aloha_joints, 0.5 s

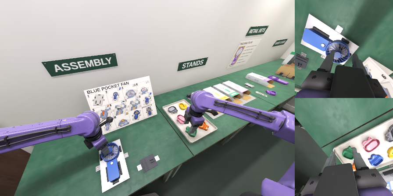R joints 125 74 56 122 -50 -103 -11, 420 -301 102, 0 0 -100, 100 -3 0, 53. L joints 124 53 55 129 -53 -86 -139, 389 176 79, 0 -1 -100, 78 62 0, 58. Torso joints 670. Base. Camera 134 -13 596, 76 -12 -64, -15 -99 0
[2.164, 0.931, 0.961, 2.247, -0.926, -1.506, -2.423, 0.62, 2.190, 1.290, 0.981, 2.136, -0.865, -1.801, -0.185, 0.56, 0.670, 0.000, 0.000, 0.000]

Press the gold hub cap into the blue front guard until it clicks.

[2.307, 0.985, 0.793, 2.220, -0.904, -1.474, -1.617, 0.62, 2.190, 1.291, 0.981, 2.135, -0.865, -1.801, -0.185, 0.56, 0.670, 0.000, 0.000, 0.000]
